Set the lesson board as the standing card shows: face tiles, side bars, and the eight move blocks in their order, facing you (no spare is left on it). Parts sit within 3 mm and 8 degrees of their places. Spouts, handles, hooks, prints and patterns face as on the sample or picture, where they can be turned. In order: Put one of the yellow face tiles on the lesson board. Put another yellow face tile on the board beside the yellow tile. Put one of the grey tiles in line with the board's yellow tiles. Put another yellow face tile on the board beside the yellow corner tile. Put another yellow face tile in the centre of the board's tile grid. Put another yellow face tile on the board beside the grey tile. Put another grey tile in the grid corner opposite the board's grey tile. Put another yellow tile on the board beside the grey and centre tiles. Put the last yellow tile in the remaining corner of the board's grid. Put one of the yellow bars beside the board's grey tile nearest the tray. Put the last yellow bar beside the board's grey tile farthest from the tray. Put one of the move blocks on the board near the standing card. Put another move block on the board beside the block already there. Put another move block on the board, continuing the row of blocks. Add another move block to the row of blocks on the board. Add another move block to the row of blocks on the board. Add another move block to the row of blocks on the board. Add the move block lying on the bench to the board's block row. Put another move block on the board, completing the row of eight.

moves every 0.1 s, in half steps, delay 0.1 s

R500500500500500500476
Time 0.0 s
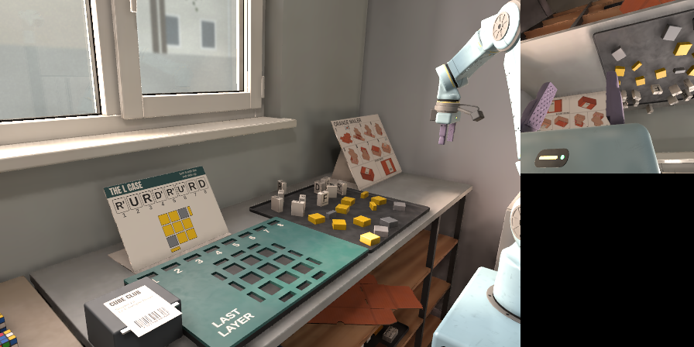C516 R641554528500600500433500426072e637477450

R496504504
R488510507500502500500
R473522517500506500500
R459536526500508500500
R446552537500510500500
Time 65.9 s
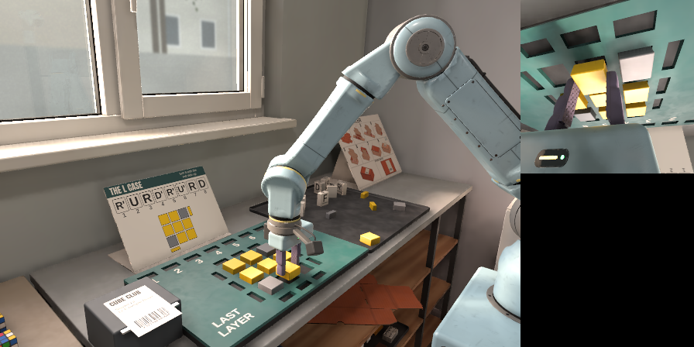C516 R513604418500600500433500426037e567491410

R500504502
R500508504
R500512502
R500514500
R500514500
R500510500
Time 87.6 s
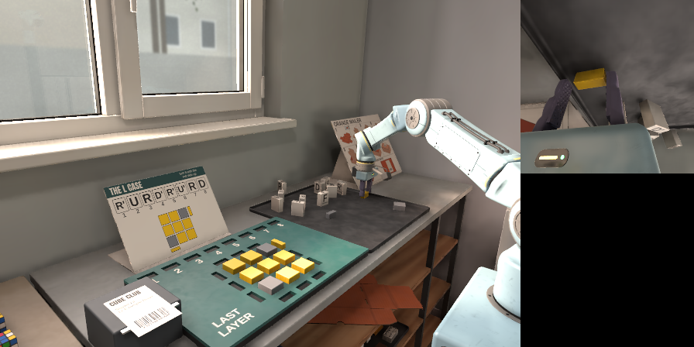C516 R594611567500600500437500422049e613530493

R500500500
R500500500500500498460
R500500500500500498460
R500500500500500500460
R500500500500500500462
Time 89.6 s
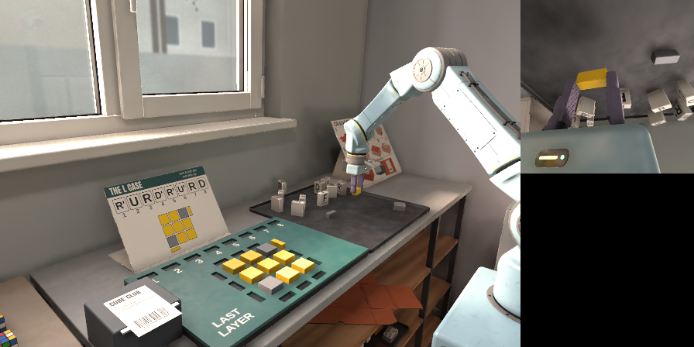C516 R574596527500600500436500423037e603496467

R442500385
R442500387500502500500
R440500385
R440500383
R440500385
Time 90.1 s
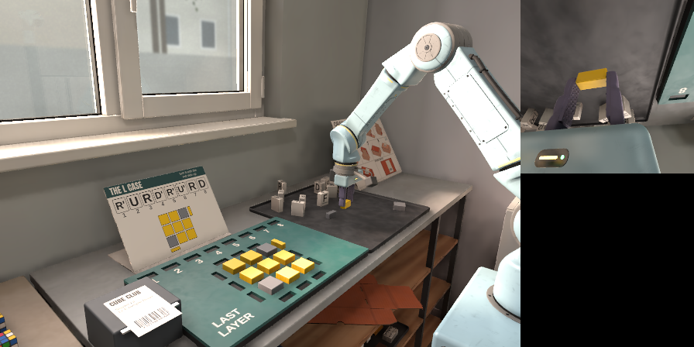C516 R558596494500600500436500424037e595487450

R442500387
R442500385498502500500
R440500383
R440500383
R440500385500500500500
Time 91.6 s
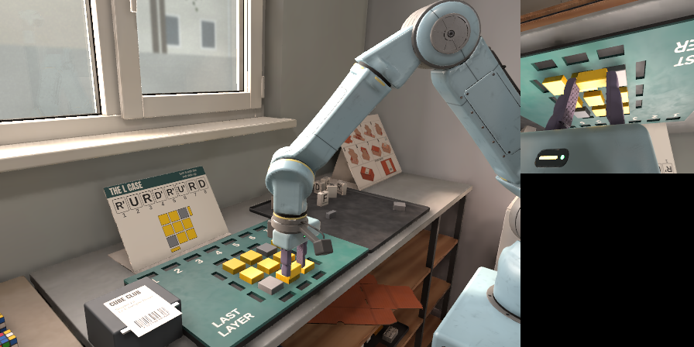C516 R513600403500600500433501425037e569489401

R491530483
R498518498
hold
hold
R500504502502500502500
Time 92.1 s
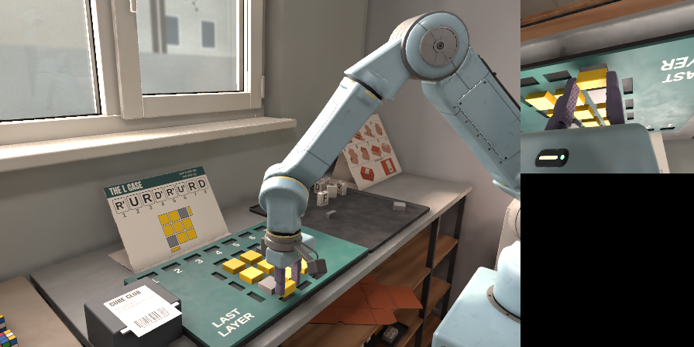C516 R512604400500600500433500426037e566491400

R502510502504502502500
R502514500504502502500
R500514500
R500512500
R500508500
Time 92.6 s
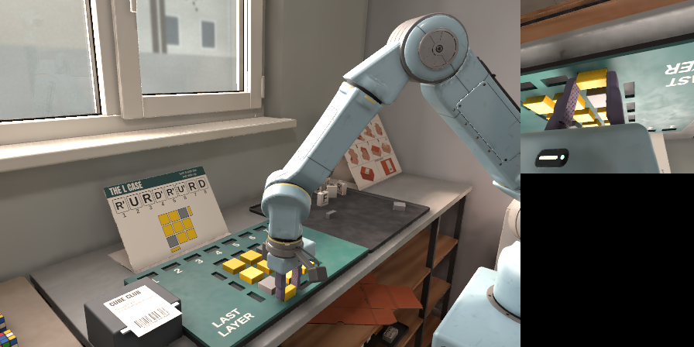C516 R512607401499600502433500426037e565493399

R500504500
hold
hold
R500502500500500500510
R500502500500500500505
hold
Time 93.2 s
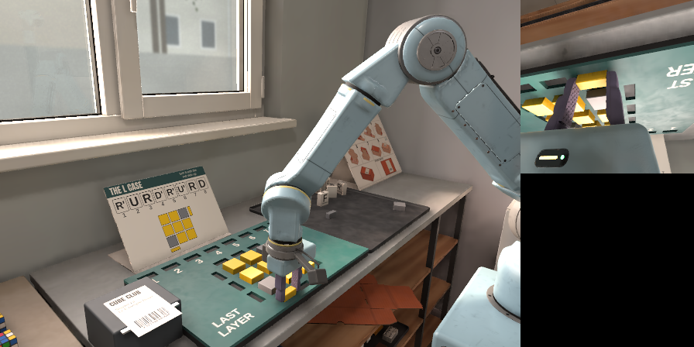C516 R512608401499600502433501426042e564493398

hold
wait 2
R498486500
R500470502
R507452518502500502500
R514442541504502502500
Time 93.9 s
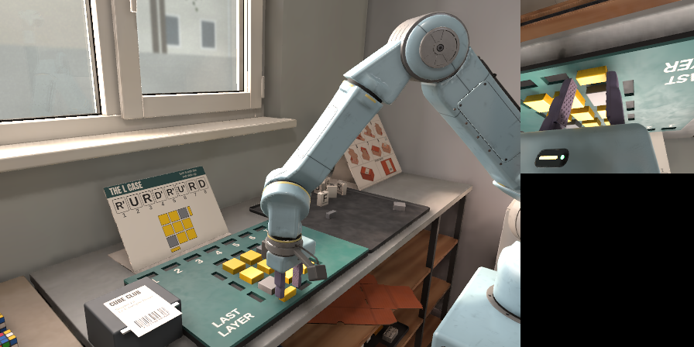C516 R512604401499600502433501426042e568490399

R528450578506506504500
R538470606508508508500
R543484621507508510500
R543492623510508509487
R543496623510508509500
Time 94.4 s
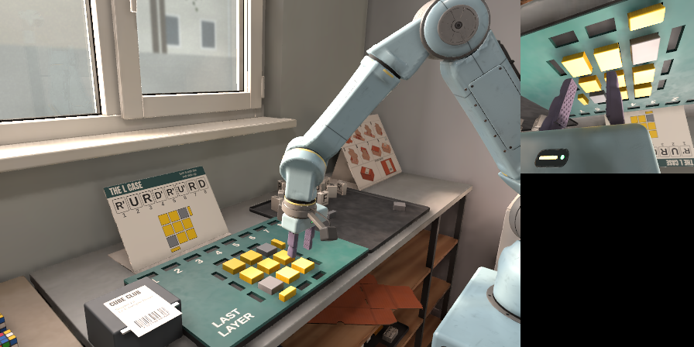C516 R521594427492599508428500430042e578482410

R543498621510508509500
R543498623510508509500
R543500625510508509500
R543500623510508507500
R543500623510508507500
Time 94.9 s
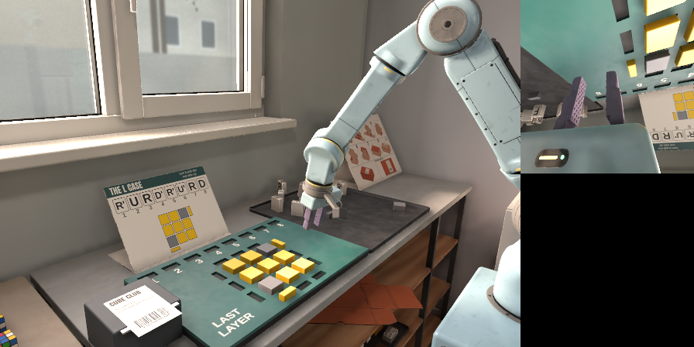C516 R532594461485597518423500436029e584481424

R543500623512508509500
R545498625512508509500
R543498621512508507500
R543498625512510507500
R543498623510508509500
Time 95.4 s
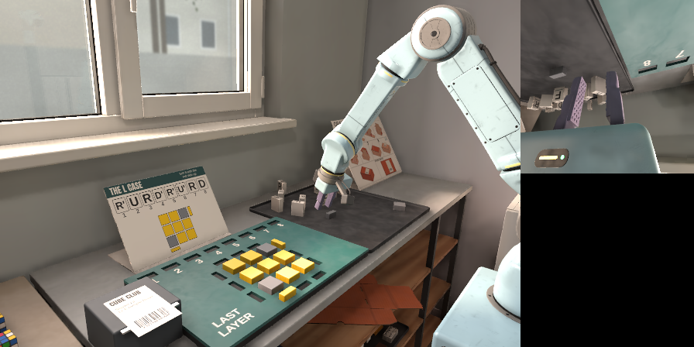C516 R543593491480594527419501441029e590483438

R543498621510508509500
R543500623512508507500
R543500623512508507500
R545498625512508507500
R545498625512510507500
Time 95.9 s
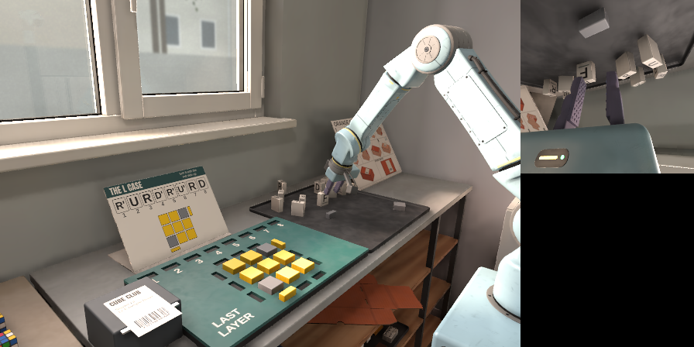C516 R554593525476589538415500447029e599490457

R543498623512510507500
R545500625512508507500
R545502623512508507500
R543504621512508507500
R538508606512508505500
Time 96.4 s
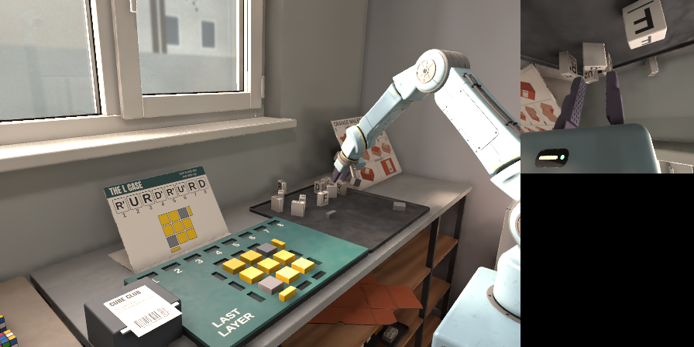C516 R568593563475583550411500455029e611505478

R529512586510506505500
R519516557
R510516533504502502500
R501508512
R498502502
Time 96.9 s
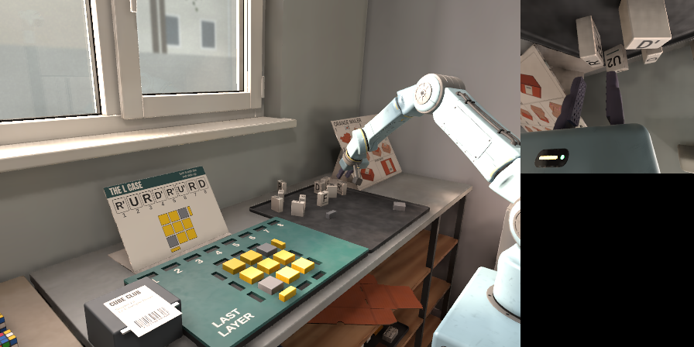C516 R574597580474579556409500458029e614514486

hold
hold
hold
hold
R502514500
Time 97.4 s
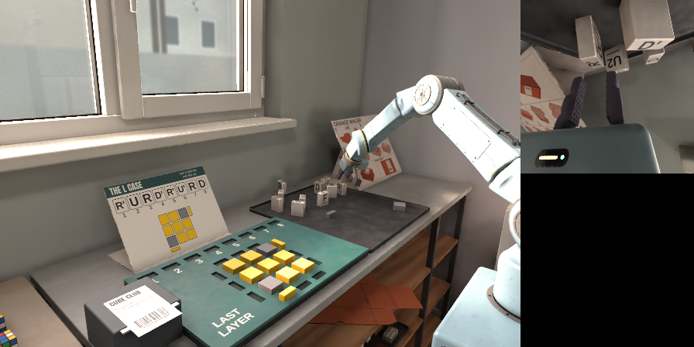C516 R574597580474579556409500458029e614515486

R502528500
R502534500498500498500
R500530500
R502520500
R504512502
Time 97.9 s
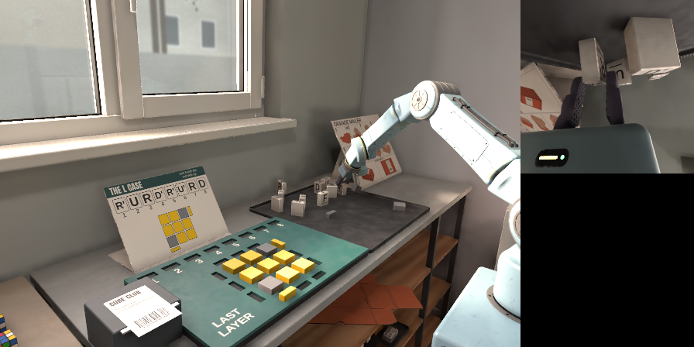C516 R574604580475579555409500458029e613519488

R504504502
hold
hold
R500500498500500500471
hold
hold
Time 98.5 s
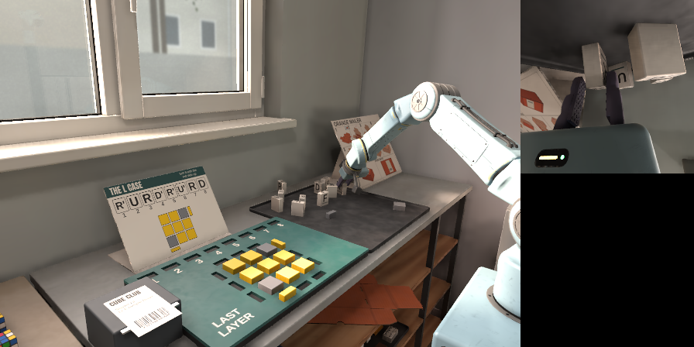C516 R575605580475579555409500458023e613519488

hold
hold
hold
hold
hold
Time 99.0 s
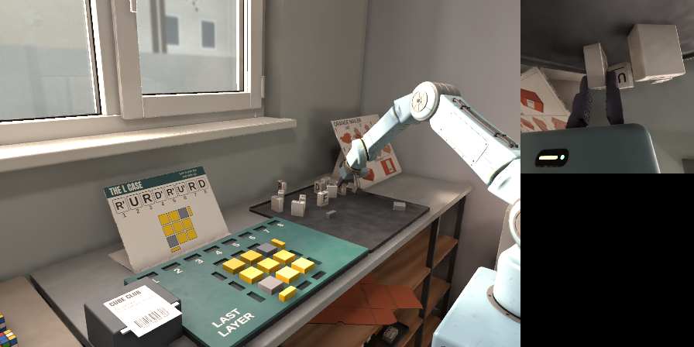C516 R575605580475579555409500458018e613519488

R500486500
R498468500
R496438496500498500500
R487418485500494500500
R464416458500484500500
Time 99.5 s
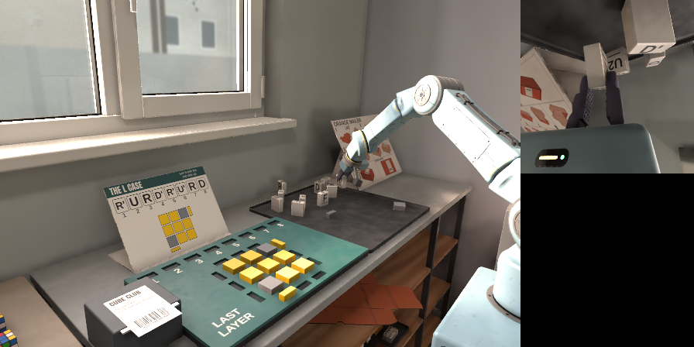C516 R573593579474579555410500457018e614512484

R438432430500474500500
R421462411500468500500
R413488403500466500500
R409500399500464500500
R412500397500462502500
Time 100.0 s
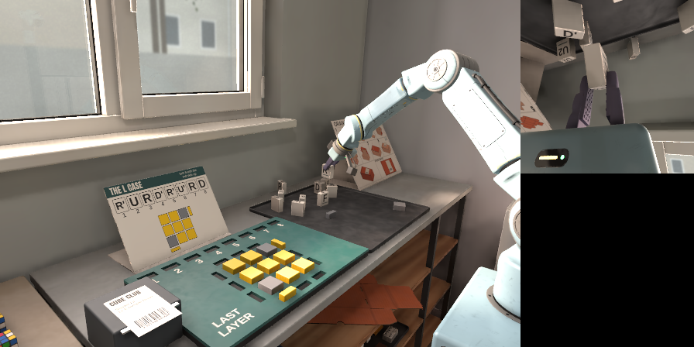C516 R552583555459579545426501433018e614499475

R413500399500462502500
R413502401500464500500
R410500397500464500500
R412502395498464500500
R414502397498464500500
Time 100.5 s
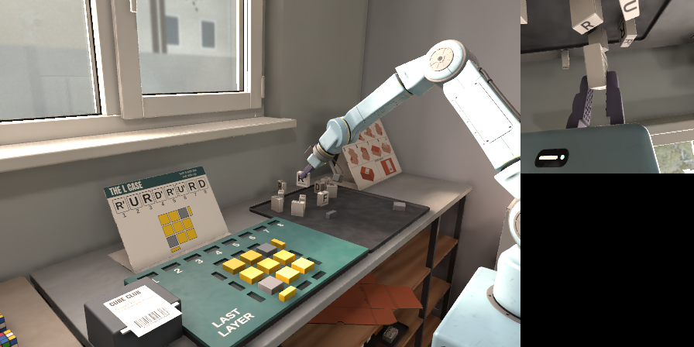C516 R529583527446579529453500412018e611496471

R412502397500462500500
R412500395500462500500
R414500397500464500500
R414500397500464500500
R415500399500464500500
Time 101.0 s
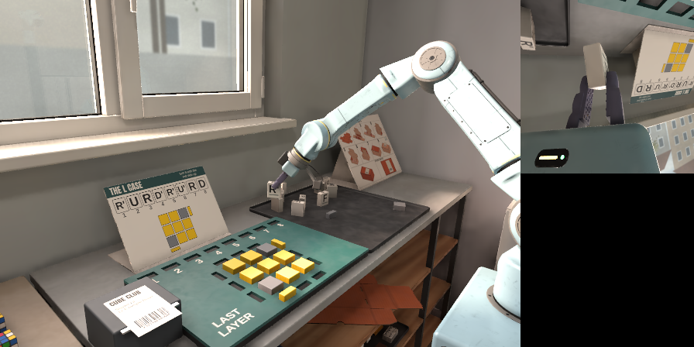C516 R505583498439579509487500401018e601498469

R414500397500464500500
R415500399500464502500
R416500395498464500500
R416500397500464500500
R416500397500464500500
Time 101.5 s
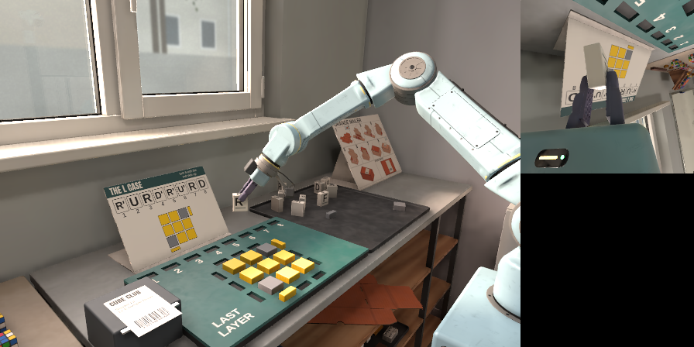C516 R484583472440579489518500402018e589504467

R417500399500464500500
R416500397500464502500
R414500395500464502500
R417504399500464500500
R418508397500464500500
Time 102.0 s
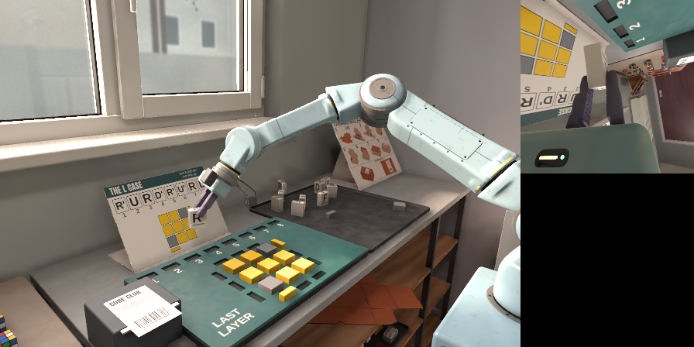C516 R459584441448579467553500416018e565520458

R423516406500468500500
R431524414500470500500
R444540431500476502500
R459554450500484502500
R477550475500490500500
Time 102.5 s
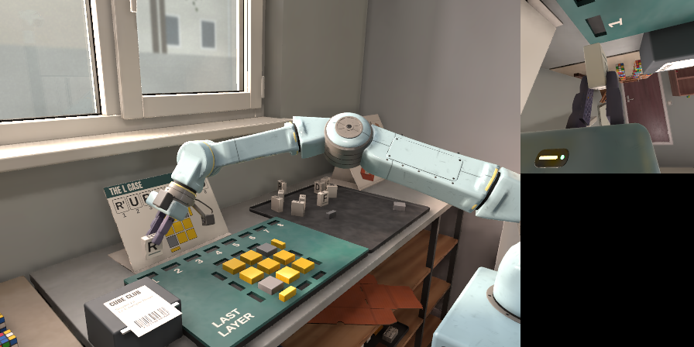C516 R444592420458579456572500431018e548537444

R490538491
R498520502
hold
hold
hold
R502504500498500500500
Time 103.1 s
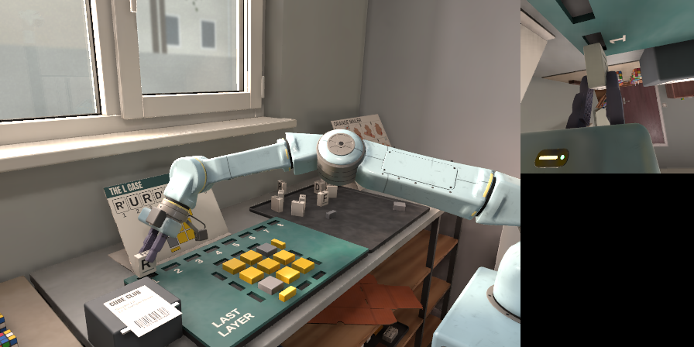C516 R441599418459579455574500433018e544545440

R504510500498500498500
R504516502498500498500
R502516500
R500512500
R500508500
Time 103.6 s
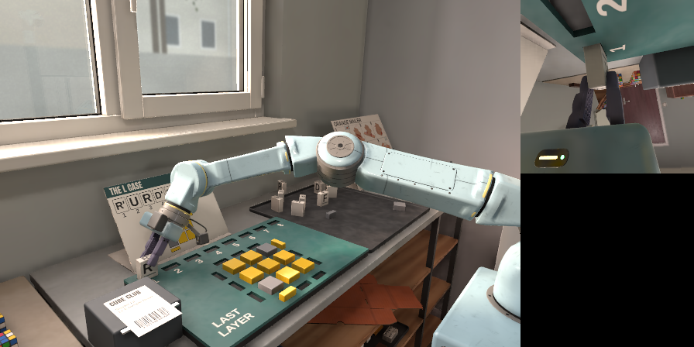C516 R442601419460579454574499433018e544547441

hold
R500502500
hold
hold
R500502500500500500510
R500502500500500500505
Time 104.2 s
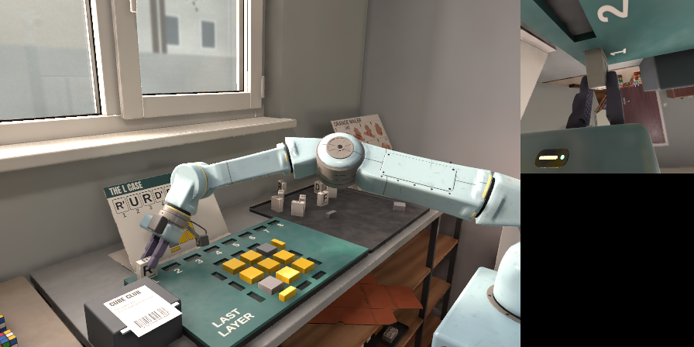C516 R442602419460579454574499433018e543548441

hold
hold
hold
hold
R500486498
R504472500
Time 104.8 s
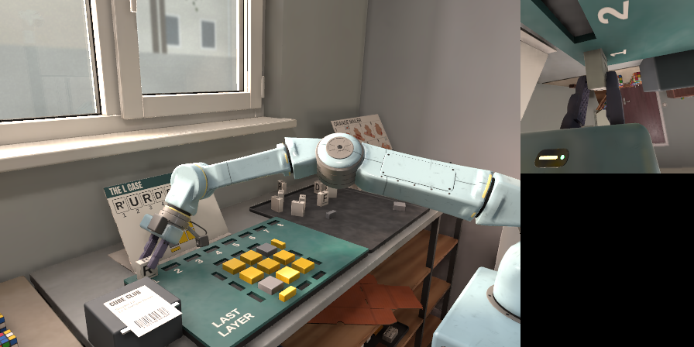C516 R442602419460579454574499433023e544547441

R512452509
R525442525502498498500
R551454553504494496500
R574476580504490496500
R585490595504490496500e567462584
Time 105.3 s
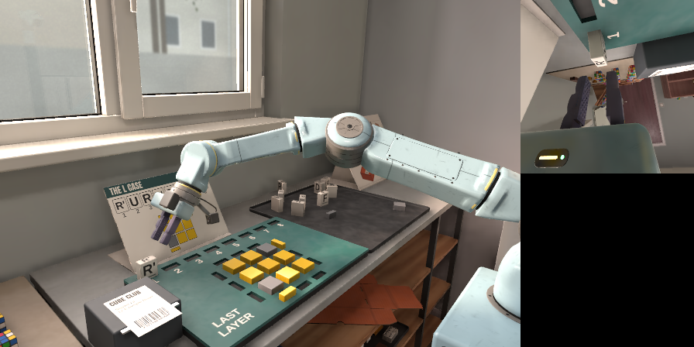C516 R452590429463581454577499436023e552535451

R589496595504490496528
R587498593504488496500
R587500593504488496500
R585500591504490496500
R587500593504490496500
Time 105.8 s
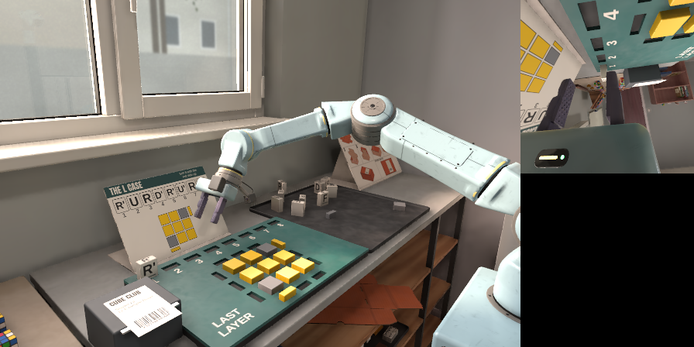C516 R476590455470584454583499444051e571527469

R585500593504490496500
R585502591506490496500
R587502591506488496500
R587500593504488496500
R585502593504490496500
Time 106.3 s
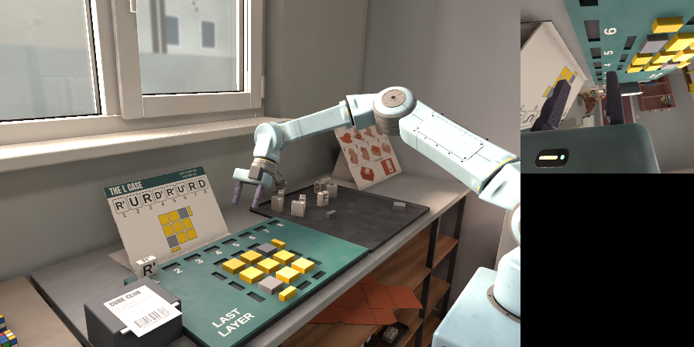C516 R499590481476586455588499453051e587524480

R585500593506490496500e552504531
R585502593506490496500
R585506595506490496500
R585508593504490498500
R583512589504490498500
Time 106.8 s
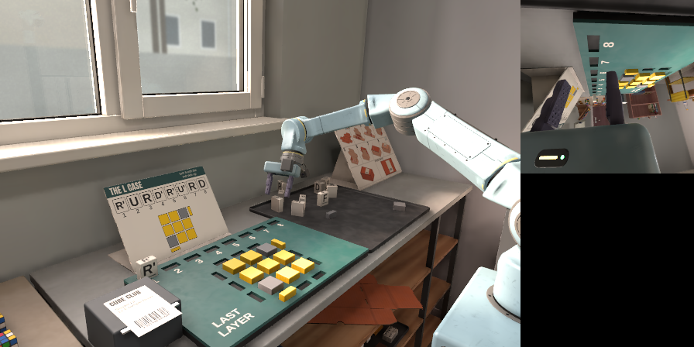C516 R523591507482589458592500461051e601526488

R572520578504492498500
R555526561504492498500
R534528538
R517524517502498498500
R506514504
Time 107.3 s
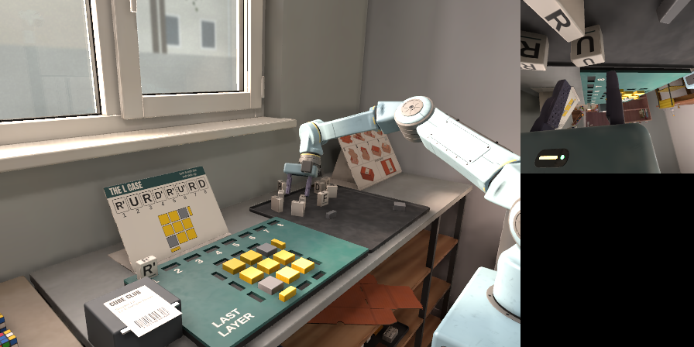C516 R536597521486590460594500466051e605531491

hold
hold
hold
R500514502
R500528502
R500536502
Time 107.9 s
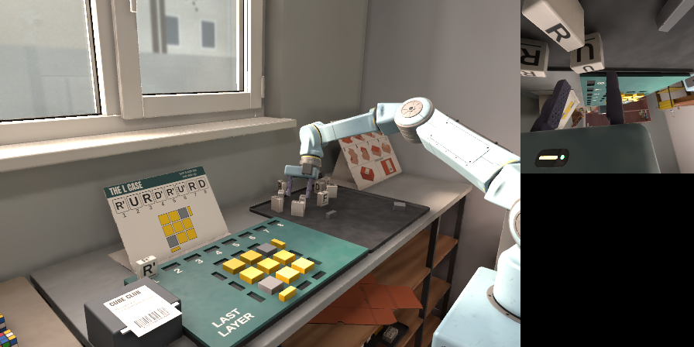C516 R536599521486591460594500466051e605532492

R500530500
R498522500
R496512502
R496504502
hold
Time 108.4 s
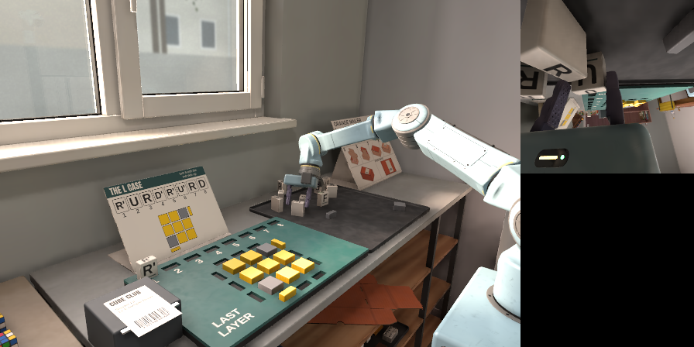C516 R535606522486591460594500466051e604536493

hold
R500500500500500502460
R500500500500500502460
R500500500500500500460
R500500500500500500460
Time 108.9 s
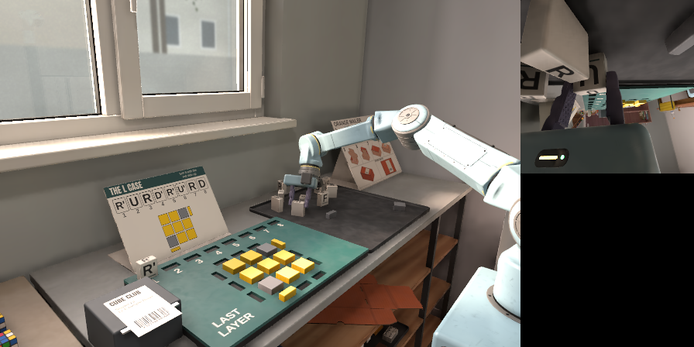C516 R535606522485590460594500466040e604536493

hold
hold
hold
hold
R500488500
R496472496
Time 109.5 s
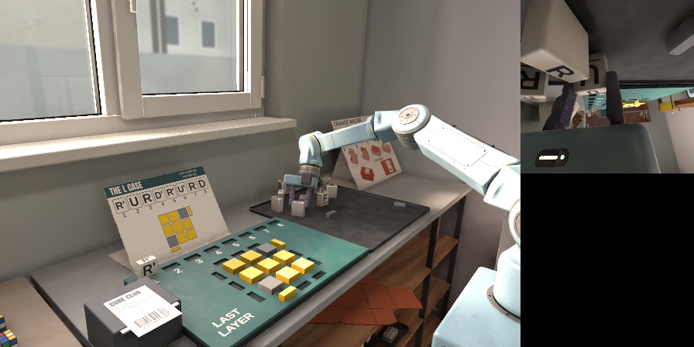C516 R535606522485590460594500466039e604535493

R483458481500510500500
R464452462500522500500e505460486
R441462439500536500500e501454482
R424476422500546500500e491454477
R415488415500550500500
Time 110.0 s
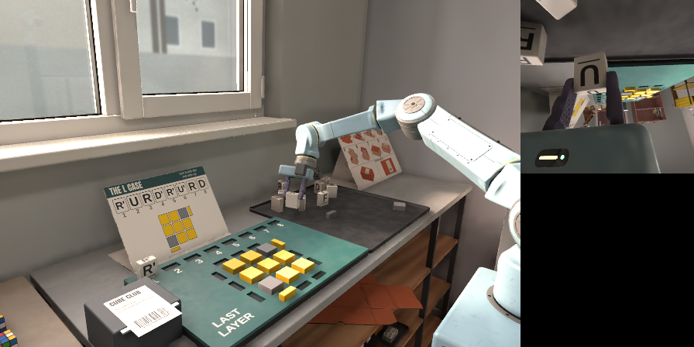C516 R526595511478590464585500448039e604525488

R413494413500554500500
R417496413500554500500
R419498413500552500500
R418500417500552500500
R420500421500550502500
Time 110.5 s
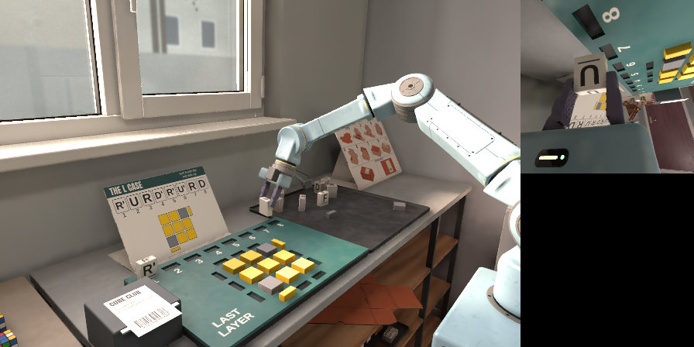C516 R505594489465591477554500416039e595515479

R424498422500548502500
R428500426500546500500
R428500426500546500500
R428500426500548500500
R428498424500548500500
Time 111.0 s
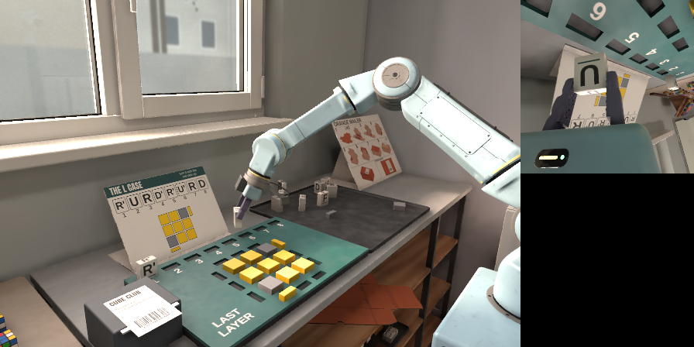C516 R482594466458591496507500400039e571506452

R426500424500548500500
R424500422500548500500
R424502422500548500500
R423504416500552500500
R423508416502552498500
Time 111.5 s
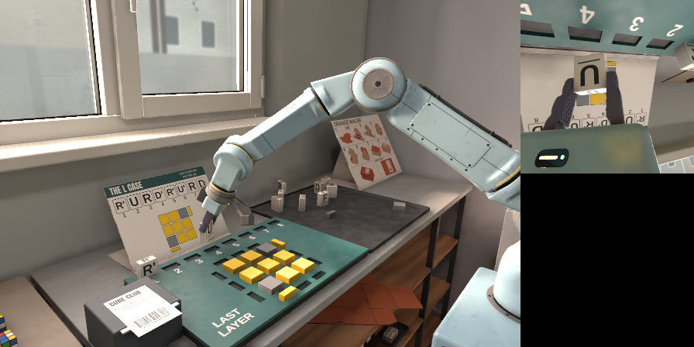C516 R462595444461591515463499407039e552511421

R430512426502546500500
R445516441500536500500
R464518460500524500500
R481520479500512500500
R492514494
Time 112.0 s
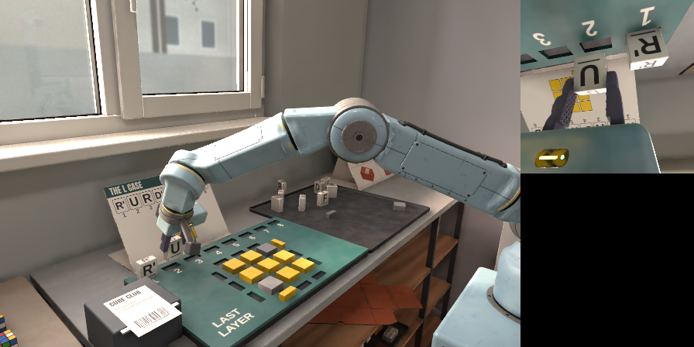C516 R447598428469591528434501425039e541528404

R498506500
R500502498500500500500
R502500500
hold
hold
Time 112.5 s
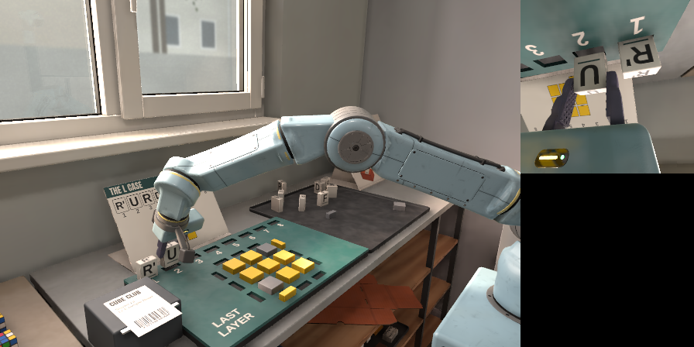C516 R447600427469591529433500426039e540529404

R500502500500500502500
R502506500502500502500
R502510500502500502500
R502514500
R500514500
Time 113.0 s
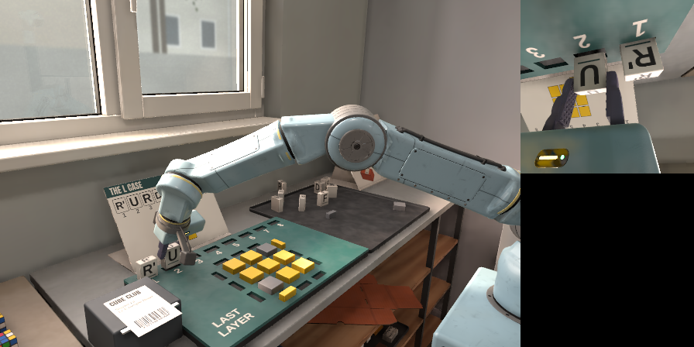C516 R447601428468590529433500426039e541528404

R500510500
R500506500
hold
R500502500
hold
R500502500500500500510
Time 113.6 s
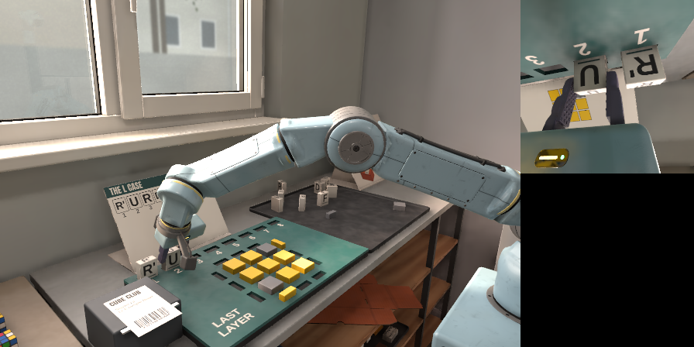C516 R447603427468590529433500426039e540529404

R500502500500500500505
hold
hold
hold
hold
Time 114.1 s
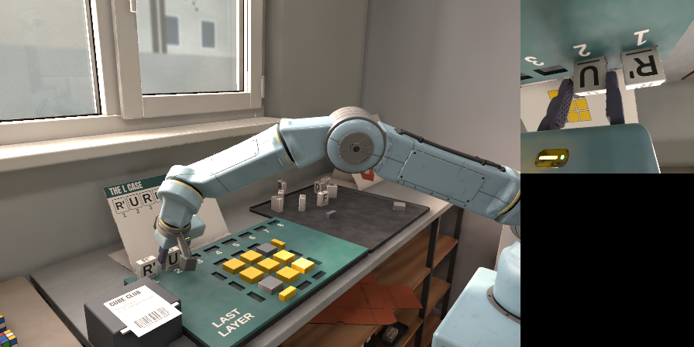C516 R447603427467590529433500426044e540529404

hold
R500488500
R498472500
R498444498
R504426504500502500500
R526428534498508498500
